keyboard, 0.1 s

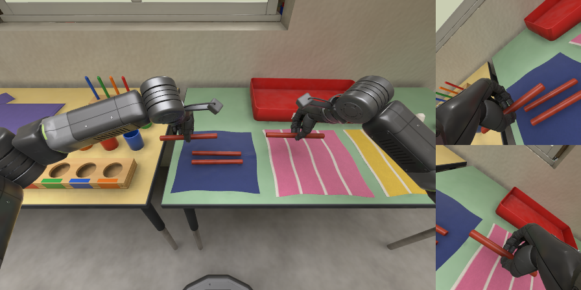R 249 389 404, -10 99 0, 1 0 100, 13, tips 15 34 124, 20 62 125, 5 62 125, -12 61 122, -27 60 109. L -92 390 397, 0 100 0, 1 0 -100, 13, tips 15 -33 124, 21 -62 125, 5 -61 125, -13 -60 122, -27 -60 110. Base. Head 0 40. Camera 511, 0 74 68, 100 0 0

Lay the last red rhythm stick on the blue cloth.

R> x12 L> d7 f5 s5 x13
